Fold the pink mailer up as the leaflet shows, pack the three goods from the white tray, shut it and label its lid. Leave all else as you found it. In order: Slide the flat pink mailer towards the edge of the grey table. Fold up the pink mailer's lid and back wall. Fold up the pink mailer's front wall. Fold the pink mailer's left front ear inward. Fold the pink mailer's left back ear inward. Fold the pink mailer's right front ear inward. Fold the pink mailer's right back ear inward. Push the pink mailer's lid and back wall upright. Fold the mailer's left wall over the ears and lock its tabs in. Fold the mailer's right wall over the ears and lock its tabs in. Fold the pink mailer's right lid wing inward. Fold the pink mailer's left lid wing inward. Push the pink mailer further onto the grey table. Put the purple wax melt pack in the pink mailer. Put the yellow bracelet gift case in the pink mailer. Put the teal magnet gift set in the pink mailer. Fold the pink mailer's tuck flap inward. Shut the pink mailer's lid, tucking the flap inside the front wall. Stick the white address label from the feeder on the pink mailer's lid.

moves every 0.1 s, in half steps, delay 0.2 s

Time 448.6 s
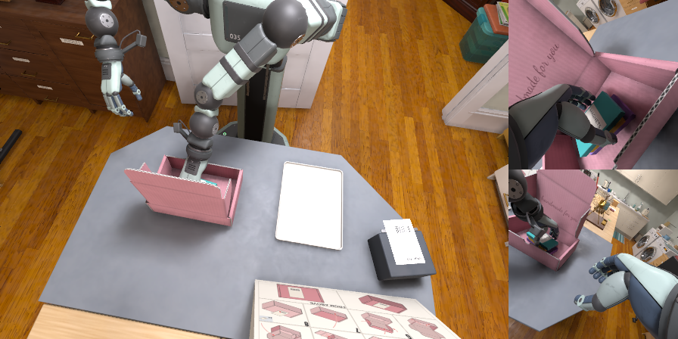C562 R425647375533594490471500404045t513511604i517568605m503568605r489569602e392583466 L466679328500600500536500593068t513501605i518420605m503421605r489420602e522585377

L507434508
L522408517
L550406533
L555426536
L535464520
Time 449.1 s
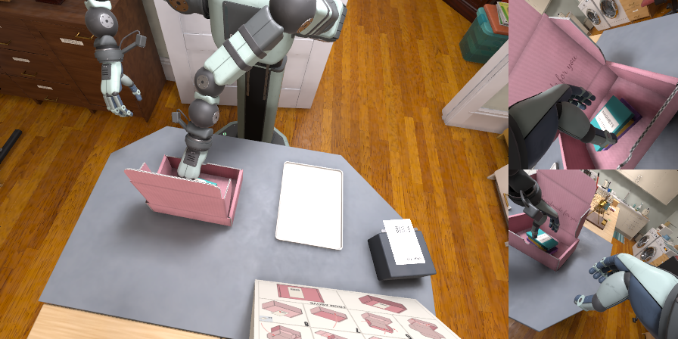C562 R425647374533594490471500404045t513511604i517568605m503568605r489569602e391583466 L466669329500600499536501593068t513501605i518420605m503421605r489420602e526576380

hold
L499500497
L500500500501500498500
hold
hold
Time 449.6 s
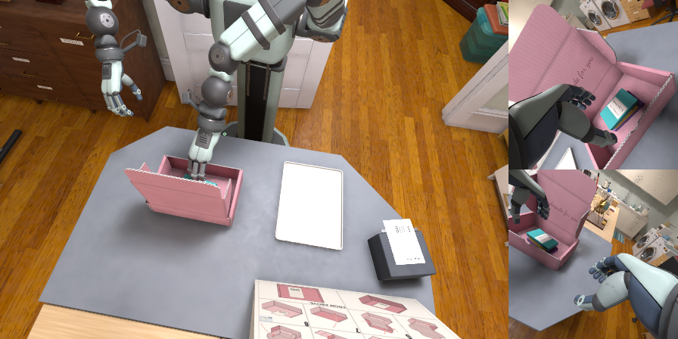C562 R425647375533594490471500404045t513511604i517568605m503568605r489569602e392583466 L475657334499600500536501593068t513501605i518420605m503421605r489420602e533567384

hold
hold
L504498498
hold
hold
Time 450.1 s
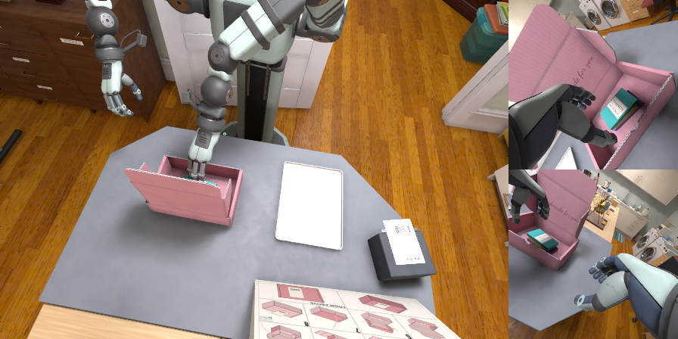C562 R425647375533594490471500404045t513511604i517568605m503568605r489569602e391583466 L475657334500600500536500593068t513501605i518420605m503421605r489420602e533567384

hold
R527504453480478502500t500497500i500502500m500502500r500502500e486524464 L505452499494496515500t500497500i500504500m500503500r500503500
R547512405462454506500e482534430 L508406493490494529500t500493500i500507500m500507500r500506500
R551520395455446506500m500502500r500502500 L510392487491494532500t500490500i500510500m500510500r500509500
R544526403450446506500 L508390482491494532500t500489500i500511500m500511500r500511500
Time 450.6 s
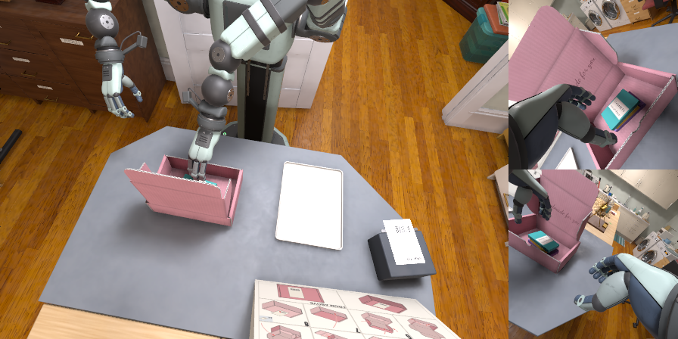C562 R427647370533593487478494403045t513511604i517568605m503568605r489569602e390585463 L475653334496600498535503594067t513501605i518421605m503421605r489421602e536565385

R530532420450446506500 L503386474489494531500t500489500i500511500m500511500r500511500
R516538436450446506500 L498384467490494529500t500489500i500510500m500510500r500511500
R501544450451448504500 L494404455490496526500i500505500m500505500r500505500
R491554463456452505500 L491432439492496523500t500497500i500504500m500504500r500504500
R490562473460456505500 L487458421494496519500t500501500i500501500m500501500
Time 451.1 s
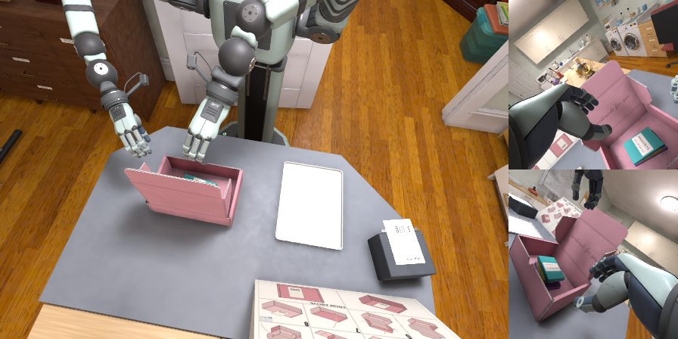C562 R436654347538587468524458413049t513508604i517570605m503570605r489571602e389596442 L475625328470595488527520594040t513488605i518435605m503435605r489434602e553557390

R493564484466462503500 L486478416496498516500t500496499i500504499m500503499
R496560495478476501500 L491512444497498510500t499500500i500501500m500501500
R501550503 L500542479t500497500i500501500
R504536505497500501500 L503546502t500493499i500504500m500502500
R504528505 L506536506499500502500t500499500i500499500m499500500
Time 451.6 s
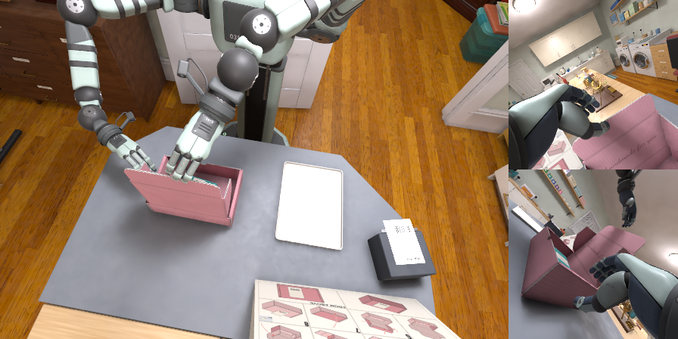C562 R434671338551575457556433450049t513508604i517570605m503570605r489571602e391616427 L471613307454587481519530593027t513481604i518442605m504441605r489440602e552562383

R503518502 L504522505t500501500m500499500
R504514500 L503510499m500499500
Ri501495501
Ri501493501
Ri501492501
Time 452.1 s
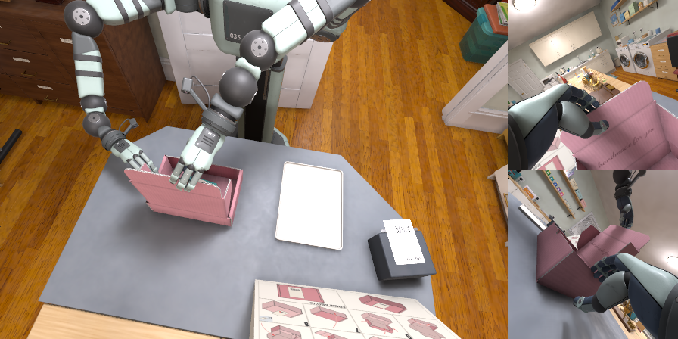C562 R434677339551573455556432452052t513508604i517575604m503570605r489571602e392621425 L471621308453586481519531593027t513480604i518441605m503440605r489440602e552565380

Ri500489501
Ri500488501 Lt500497500i500502500m500503500r500504500
Ri500487501 L502502501t500495500i500504500m500505500r500505500
Ri500486500 L501504498i500504500r500506500
Ri500486500 Lt500496500i500504500m500505500r500506500
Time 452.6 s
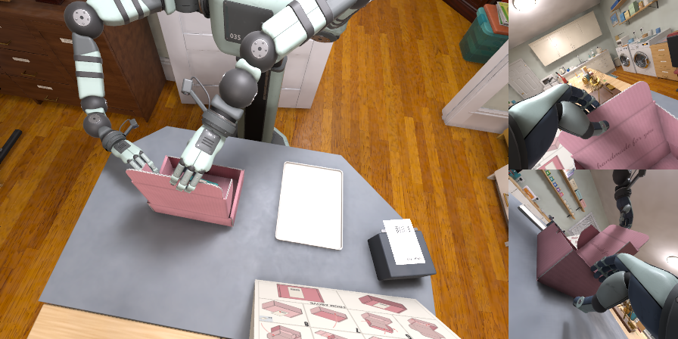C562 R434677338551573454555432453053t513508604i518576605m503570605r489571602e392621425 L471622307453586481519531593026t513480604i518441605m503442605r489441602e552565380

Ri500485500 Lt500496500i500504500m500505500r500506500
Ri500484499 Li500504500m500505500r500506500
Lt500496500i500505500m500505500r500506500
Ri500483499 Lt500496500i500505500m500505500r500506500
Ri500483499 Lt500496500i500505500m500505500r500506500
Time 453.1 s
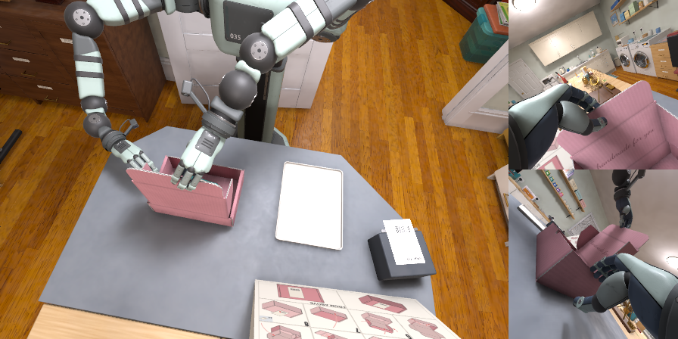C562 R434676338551573454555431453052t513508604i518575605m503570605r489571602e392621425 L471622307453586481519531593013t513474604i518447605m503449605r489450602e552565380

Ri500483499 Lt500496500i500505500m500505500r500505500
Ri500482499 L503500502496500502500t500496500i500505500m500505500
L503502506486500504500t500496500i500505500m500504500
Ri500481498 L505504515477500503500t500499500m500501500r500502499e508502498
Ri500481498 L508508523471500506500t500495498i499503499m500501499r500503499e510500499
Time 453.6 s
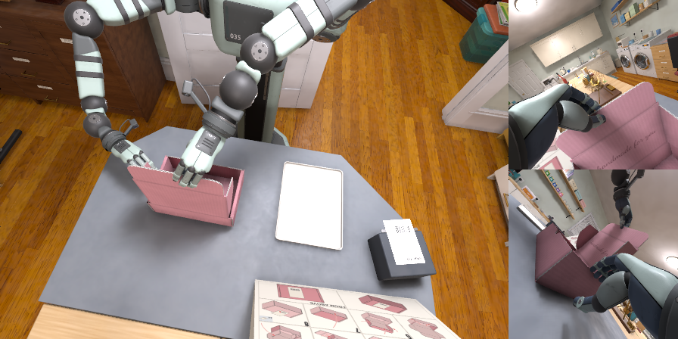C562 R434676338551573454555431453051t513508604i518574605m503570605r489571602e392621425 L471622307452585478518534592001t513469605i518454606m503456606r489457603e552565380

Ri500480498 L509514528466500508500t500490496i499505497m500502498e503500499
L508520530464500507500t500487495i499507496m500503498
Ri500480498 L507526527464500507500t500489496
L506534522466500508500i499510497m501505498r501503499
Ri500480498 L504542514467500506500t498492497i499511496r501504498
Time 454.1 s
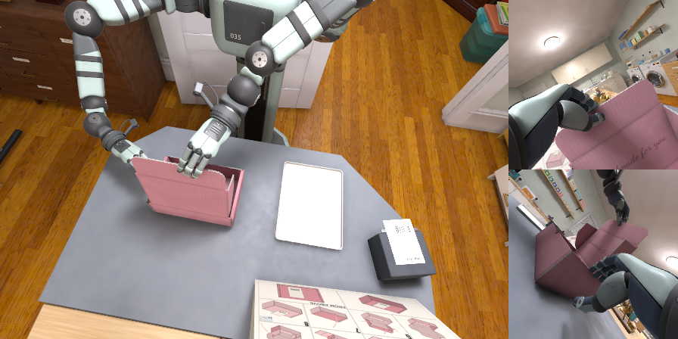C562 R434676338551573454555431453051t513508604i518572605m503570605r489571602e392621425 L472624313448571454515561577000t514465603i518453606m503456605r489458603e553565380

L503550506469500505500t498494498m501506497
Ri500480497 L500556500472500505500t498493498i499512496m500506497r501504498
L500560493473500503500
Ri501480497 L500554488473498503500
Ri501479497 L498556483475498504500
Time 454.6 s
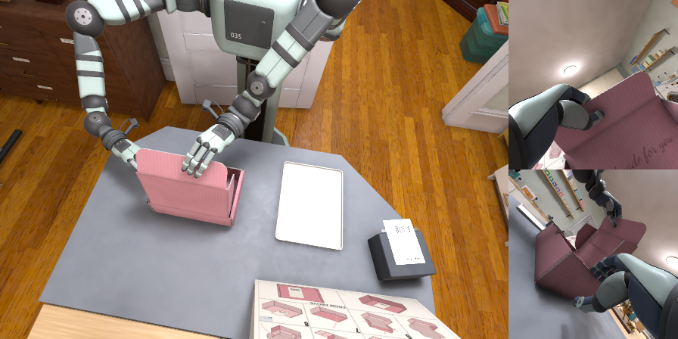C562 R434676338551573454555431453050t513508604i517572605m503570605r489571602e393621425 L473630316443549434510584554000t516463603i517452606m504455606r489457603e543570377

L497552477479500504500
L496552475482500503500
L494558474487500502500r502507497
L494562474492500502500
L494560478496502500500r502511496
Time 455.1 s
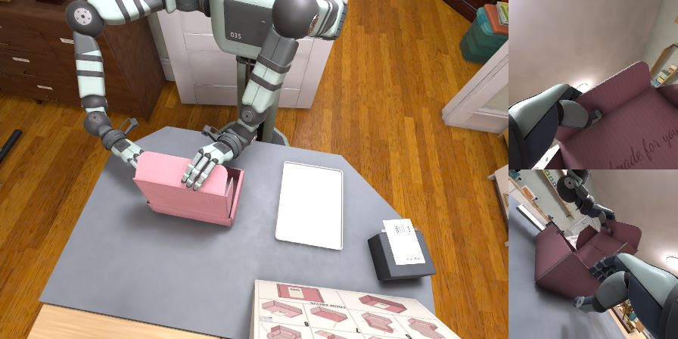C562 R434676338551573454555431453050t513508604i517571605m503570605r489571602e393621425 L472636311442528423505595530000t515459602i517449607m503449608r488450605e525581376

L496550486r502513495
Lr502515495
Lr502515495
Ri500479497 Lr502515495
L499524502516500496500t501497499i500508498m501510497r501508498
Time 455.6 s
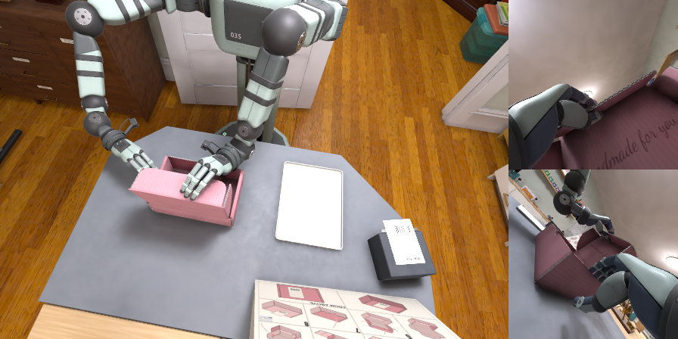C562 R434676338551572454555431453050t513508604i518571605m503570605r489571602e393621425 L472639307442520421504597522003t513461603i517448607m502444609r488443606e521590374

L500502507525500493500t500499500i500501500m500501500r500501500
L500484512529502494500t500501500i500499500m500499500r500499500
L500476512528502495500
L501476510526502494500t500502500i500500499m500498500r500498500
L504482509525500496500t500502500i500499500
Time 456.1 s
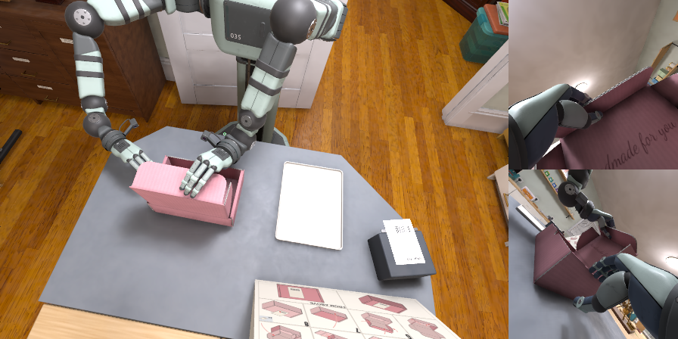C562 R434676338552572454555431453050t513508604i519571605m503570605r489571602e392621425 L472637309443533425507593536004t513461603i517446608m503443610r488442606e525583376

L504486509524500495500t500505500i500495499m500496499r501496499
Ri498479497 L506486510521500496500t500511501m501498497r501496498
L504484514521500496500t500515501i500495498m501497497r501495498
L503482515521500496500t500513501i500497499m501500497r501499498
L504482516516500496500i500499499r501502498
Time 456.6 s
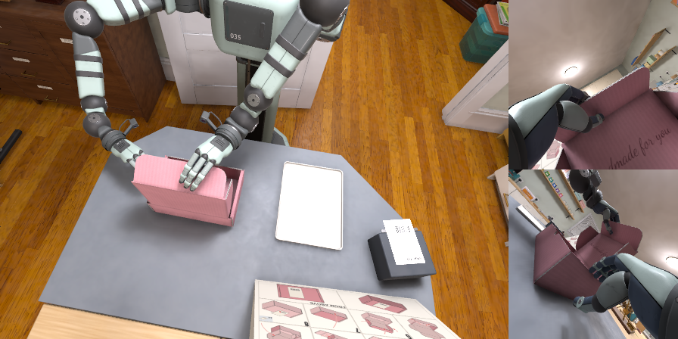C562 R434676338552572454555431453050t513508604i518570605m503570605r489571602e392621425 L472633312444551435511583555015t512469603i517443606m503440608r489438605e538573377

L504482516511502497500t500504501m500502499r501504498
L503482515r500503499
Ri500480497 L504482516504500500500
L504486514
L503492506503500499500
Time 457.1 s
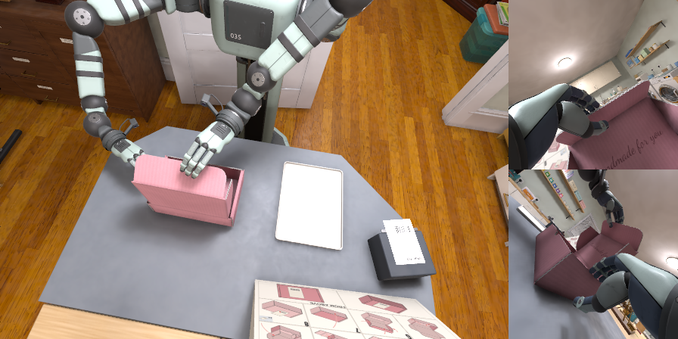C562 R434676338552572454555431453050t513508604i517570605m503570605r489571602e392621425 L473628317445559441513576564026t512480605i517441605m503441605r490440602e548568378

Ri499481497
L500500500
hold
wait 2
L499504497
L497504498
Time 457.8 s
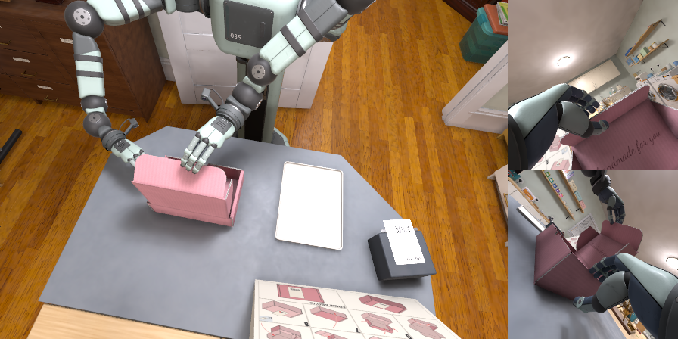C562 R435676338552572454555431453050t513508604i517570605m503570605r489571602e392621425 L473627318445561442513574566026t512480605i517441605m503441605r489441602e551567378

L498502499
hold
Ri500482497
Lt500498500m500501500r500502500
L503504499t500495500i500504500m500505500r500505500
Ri500482498 L503506499t500494500m500505500r500506500
L502506501t500495500i500504500m500505500r500506500
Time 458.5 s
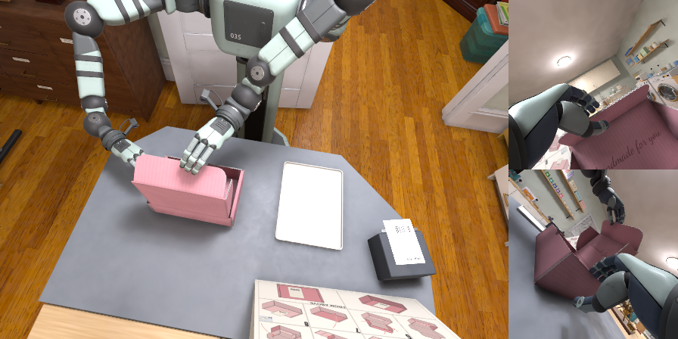C562 R434676338552572454555431453050t513508604i518570605m503570605r489571602e392621425 L473627318445561442513574566026t512479605i517441605m503441605r489441602e550567378

L502504501t500495500i500504500m500505500r500506500
L503504499t500495500i500504500m500505500r500506500
L503502499t500495500i500504500m500505500r500506500
Ri499481498 Lt500495500i500505500m500506500r500506500
Lt500495500i500505500m500505500r500500499
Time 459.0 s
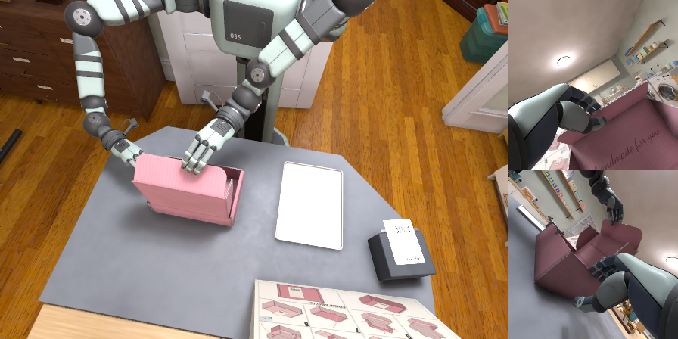C562 R434676338552572454555431453050t513508604i518571605m503570605r489571602e392621425 L473629318445561442513574566011t512472605i517447605m503449606r489449603e550568378

Lt500494500i500505500m500506500
Lt500499499i500505500m500501499
L503502499497500501500i500505500
L501506498492500502500t500494498i500502499m500504498
L500516493485500503500t501486496i500504498m500506498
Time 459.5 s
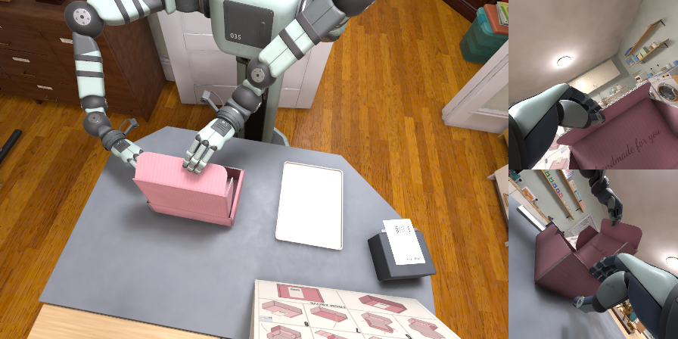C562 R434676338552572454555431453050t513508604i518571605m503570605r489571602e392621425 L473629318445561442513574565001t512467605i517453605m503454607r489452602e550568378

L500528488479500504500t502480493i500507496m500507498r501501500
L499536486476500505500t502478492i499509496m501508497
L498538483475500507500t502480492i499510496m501509496
Ri499481497 L498540483475500507500i499509496m501511495r500502499
L498540483476500505500m500510495
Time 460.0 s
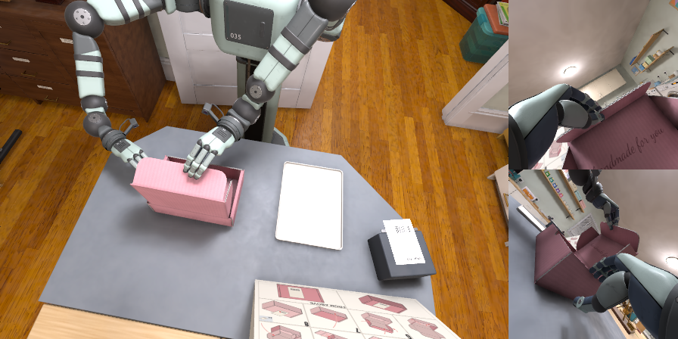C562 R434676338552572454555431453050t513508604i518571605m503570605r489571602e392621425 L473633316444549433511584553000t513465605i518455605m503453607r490451602e539571377

L498540480481500505500
L497540477486500504500
Ri500481497 L497542477489500503500
L497540477492500502500
L499532486497502501500
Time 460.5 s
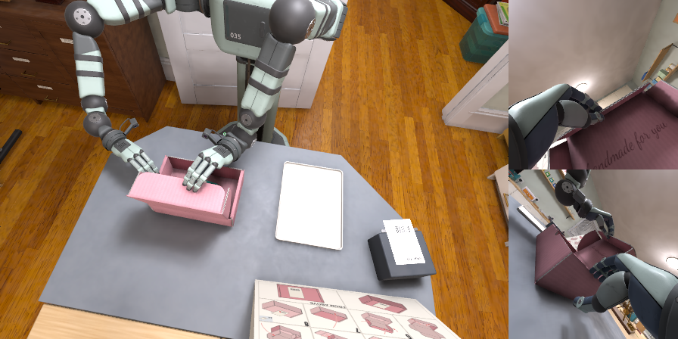C562 R434676338552572454555431453050t513508604i517571605m503570605r489571602e393621425 L472639311442529424506595531001t511465605i517453605m503449607r489448602e523584375

L501524494t504482493m501515495
hold
L502516501508500498500
hold
Lt504484494i499509496m500513495r500506498
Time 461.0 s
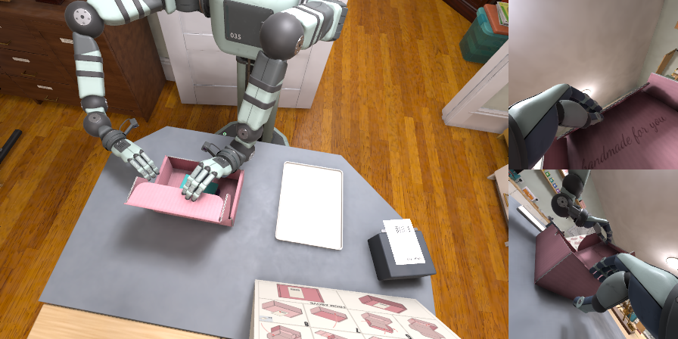C562 R434676338552572454555431453050t513508604i517570605m503570605r489571602e393621425 L471643307441522422505597523002t511465605i517453605m503447608r489447603e520591374

L503502511518500497500t502493498i500504499m500506498r500502499
L507484525531500495500t500501500i500499500m501500500r500499500
L509472528534502492500m500499500
L507466527534502492500i500499500m500499500r500499500
L504462521532500493500t500500499r500499500
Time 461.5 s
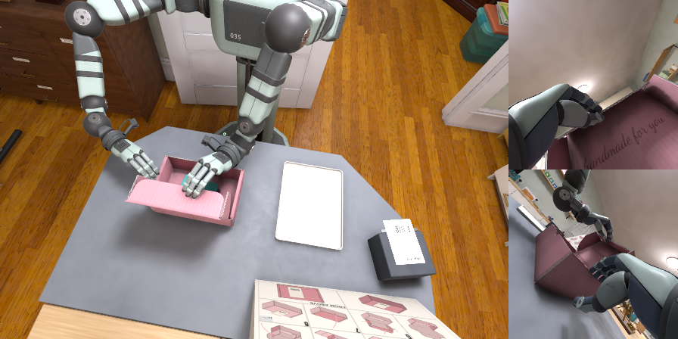C562 R434676338552572454555431453050t513508604i518571605m503570605r489571602e392621425 L472641310442530424506594533004t511466605i517452606m503446608r489446603e524585375

L503462518529500494500t500502500i500498500m500497500r500497500
Ri500481498 L505462519525502496500t500507500i500494500m500496499r500495500
L504462521524502495500t501511500i500490499m500495498r500493499
L504462525522500494500t501512500i500489500m500494498r500491499
L506460526522500494500t501512499i500489499m500493498r500490499
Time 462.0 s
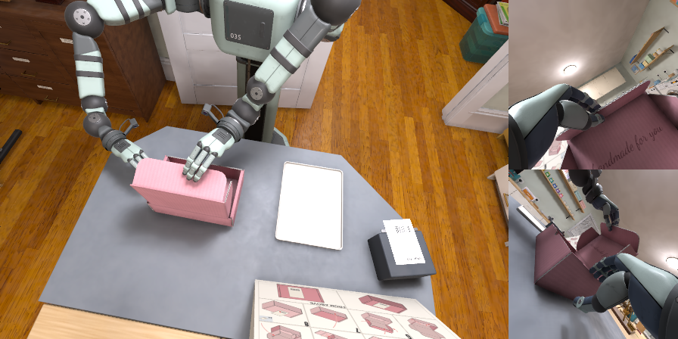C562 R434676338552572454555431453050t513508604i518570605m503570605r489571602e392621425 L473632316444554437511581558009t511468605i518449606m503444608r489443603e545571376

L502462513524492482500t501512500i500490500m500491499r500489500e512470528
L496460491532482465500t500512500i500490500m500490499r500489500e471460543
L489462471536474454500t500511500i500490500m500490500r500490500e444468542
L485468457538470446500i500494500m500494500r500494500e415486536
L487482451540478454500i500498500m500498500r500498500e406508523
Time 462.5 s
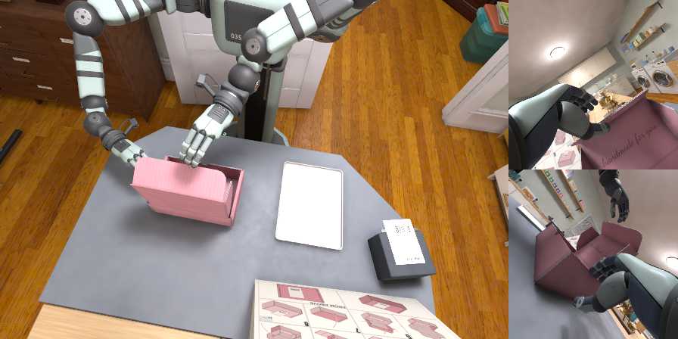C562 R435676338552572454555431453050t513508604i518570605m503570605r489571602e392621425 L474622320457575449518562576040t512485605i518433605m503433605r489428602e553564381

Ri500482497 L487494451541488468500i500501500m500501500r500501500
L490508448540494479500r500503500
L491520447539498488500r500503500
L493518457529500494500r500503500e431562484
L496508479513500498500r500503500e461534496
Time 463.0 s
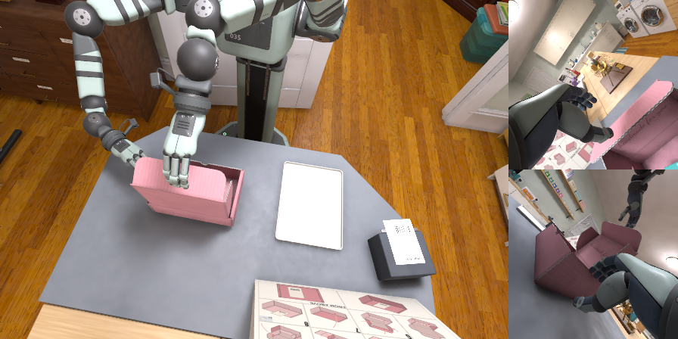C562 R434676338552572454555431453050t513508604i518571605m503570605r489571602e392621425 L471619308496598479519521596052t512493604i518428605m503428605r489423602e531568385

Le487510499
Ri498481498
L503498499
hold
hold
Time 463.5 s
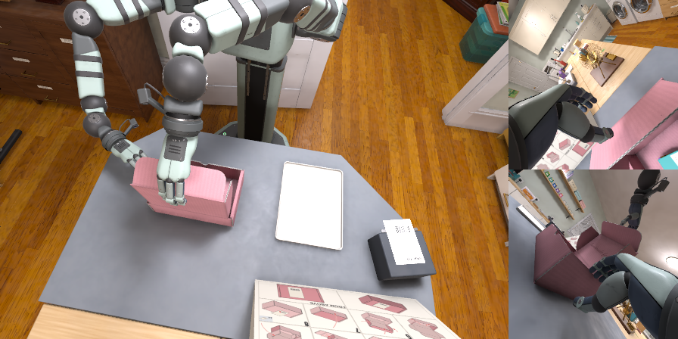C562 R434676338552572454555431453050t513508604i518571605m503570605r489571602e392621425 L470621303499600493519507598052t512493604i518428605m503428605r489427602e523575383

L506524506508500498500t500503500i500498500m500497500r500498500
L509546512515500497500
L512544523518500497500i500498500m500498500
L512530535515500497500
L511524541513500498500
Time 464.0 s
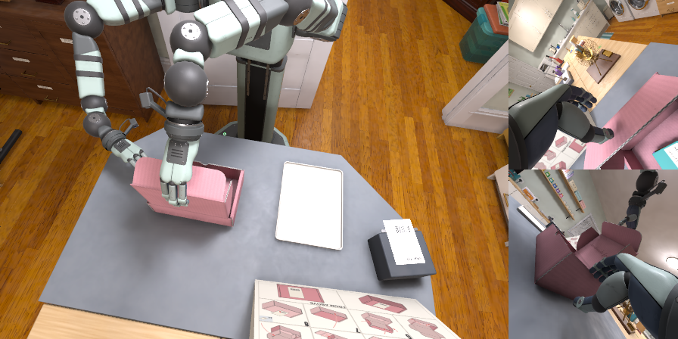C562 R434676338552572454555431453050t513508604i517571605m503570605r489571602e392621425 L471626304500600498520502598055t512494605i518427605m503426605r489426602e522577382

L513526542508500498500
L511528541t500501500
L511528541
L511528541
L510532538
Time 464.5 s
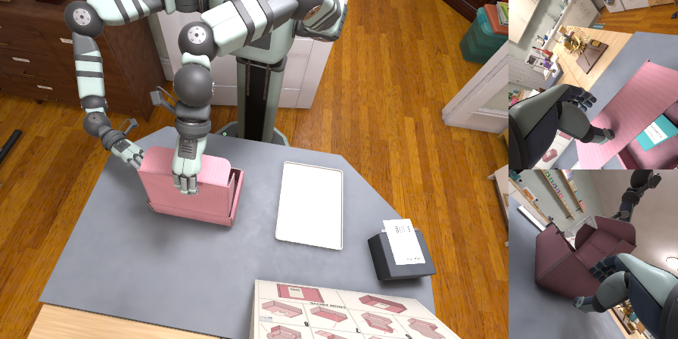C562 R434676338552572454555431453050t513508604i517571605m503570605r489571602e392621425 L473634315502600508520492598056t513495605i518426605m503426605r489426602e528572382

L510534535
L509538533497500501500
L508542530492500502500
L508546526485500503500
L507550520479500504500t500497500
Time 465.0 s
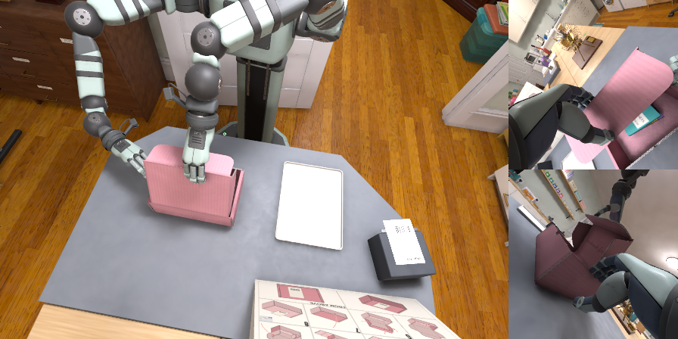C562 R434676338552572454555431453050t513508604i517571605m503570605r489571602e392621425 L475643326502600507520493598060t513497604i518425605m503425605r489426602e534569381

L505548515476500505500t500495500i500503500r500503500
Ri500481497 L503534506484500504500t500490501i500505501m500502500r500505500
hold
Li500504500m500503499r500501500
Li500504500m500503500r500501500
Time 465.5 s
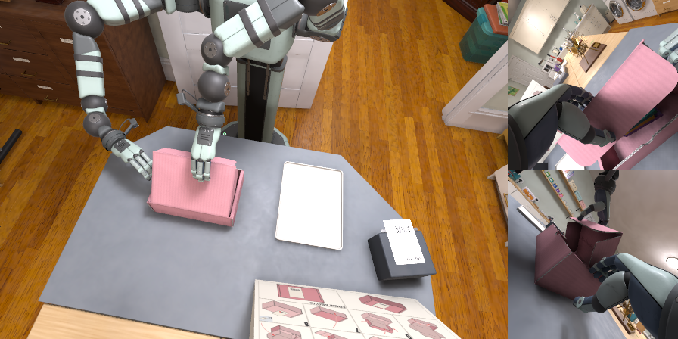C562 R434676338552572454555431453050t513508604i517571605m503570605r489571602e392621425 L476653330498599489520511597060t512498604i518426605m503425605r489427602e534570381

Lt500494500
hold
L501506498t500495500i500503500m500501500r500501500
L501524498496500500500t500496500i500502500
L499544497489500503500t500498500i500501500m500499500
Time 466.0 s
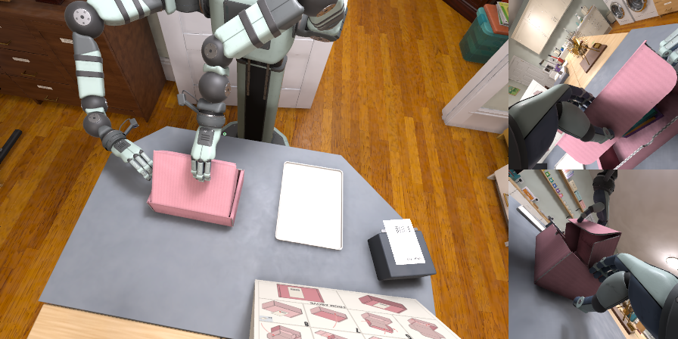C562 R434676338552572454555431453050t513508604i518570605m503570605r489571602e392621425 L476653330498599489520511597054t512494605i518428605m503427605r489429602e534570381

L501554503484500504500t500498500
Ri500482498 L503552511480500502500t501498500i500499500
L504542525485500503500t501496500i500501500e466524499
L502530536t501491500i500503500m500502500e476516502
L500520537505500499500i500505500m500504500r501500500e487508502
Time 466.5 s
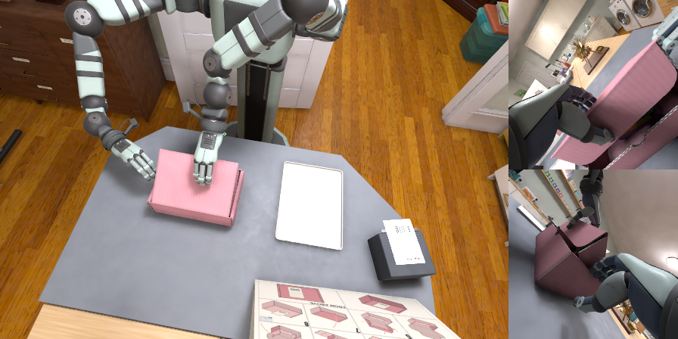C562 R434676338552572454555431453050t513508604i518570605m503570605r489571602e392621425 L476663331495597477520524595058t512498605i518427605m503426605r489430602e528575380

L498510529516500496500r500501500
L498506515529498494500t500504500i500498500m500501500r500496500
L499504502537500491500i500496500
L501504498528500495500
Li500499500m501500500
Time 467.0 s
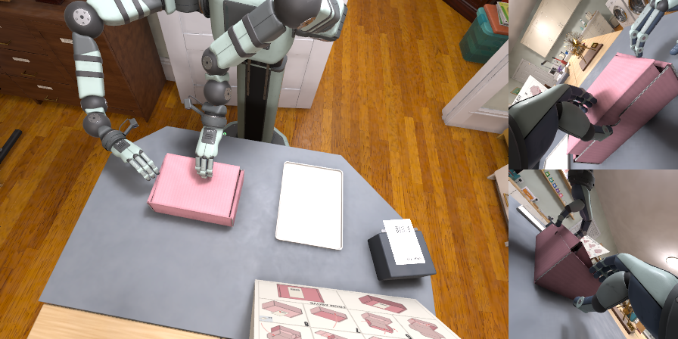C562 R434676338552572454555431453050t513508604i518571605m503570605r489571602e392621425 L476667339498599485519515597050t513490605i517429605m503426605r489429602e527576379

Ri499481497
R502500501500500500500 L502500501
hold
Lm500501501
Ri500504501
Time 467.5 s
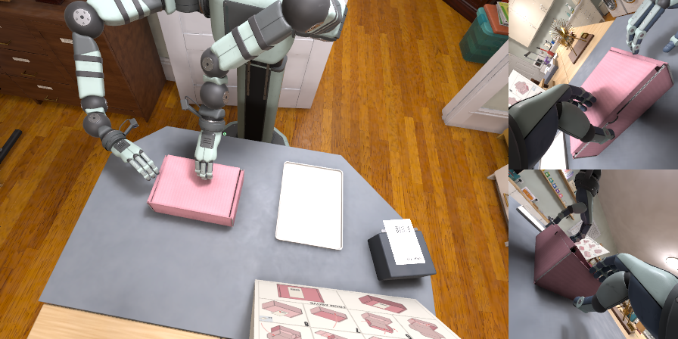C562 R435675338552571454555430454049t513508604i518568605m503570605r489571602e392621425 L476668340500600497519503598057t513495605i517426605m504425605r489426602e530576377

Ri500515502
Ri500516502
Ri500511501
R502504501503500502500
R503510502505500503500i501506500
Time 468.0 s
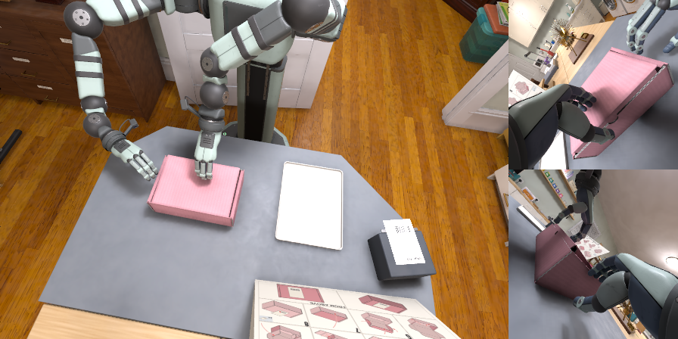C562 R434676338552572454555431453047t513508604i517565605m503570605r489571602e392621425 L476668339500600497519503598057t513495605i517426605m503426606r489426602e530576378

R505510503504502505500i501505500 L502502501513500498500m500501500
R505506503i501505500 L500506500529502494500
L502510501528502495500
L504514500517500498500m501500500
L503510502
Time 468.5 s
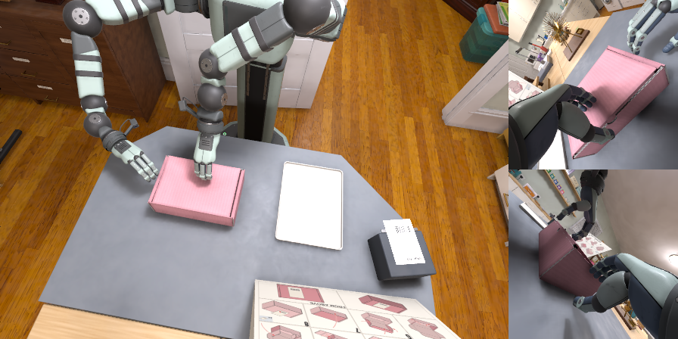C562 R434678338550574455556433451050t513508604i517570605m503570605r489571602e392620425 L475668340501600504519496598057t513495605i517426605m503426606r489426602e531577376

L502504504500500500500
L504482505492500502500m500499500
L504454505487500502500m500499500
Ri501500500 L502454504489500503500
Ri500499500 L502478504495500501500
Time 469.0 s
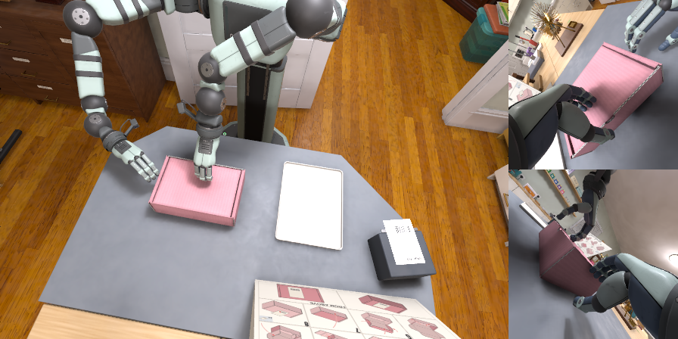C562 R434678338550575456556433451050t513508604i517571605m503570605r489571602e392620425 L475669340502599513520487597056t513495605i518426605m504427605r489426602e532577376

hold
hold
Ri500499500
L503500502
L504498505
